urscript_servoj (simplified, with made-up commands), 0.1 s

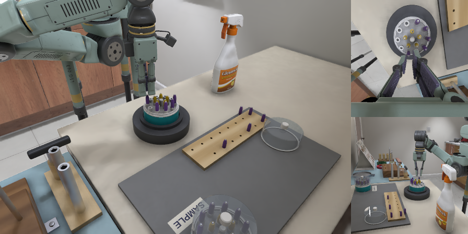R joints 59 107 -57 128 -55 103 -6, 522 61 142, 0 0 -100, 100 -8 0, 14. Torso joints 617. Base. Camera 1065 -94 456, -73 34 -60, 40 92 2
servoj([1.0222, 1.8665, -0.9914, 2.2412, -0.9666, 1.7988, -0.1081])
rq_move(225)
set_torso([0.617])
set_base([0.000, 0.000, 0.0000])

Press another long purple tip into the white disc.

servoj([0.9480, 1.9316, -1.0319, 2.1290, -0.9688, 1.7911, -0.0554])
rq_move(212)
set_base([0.000, 0.000, 0.0002])
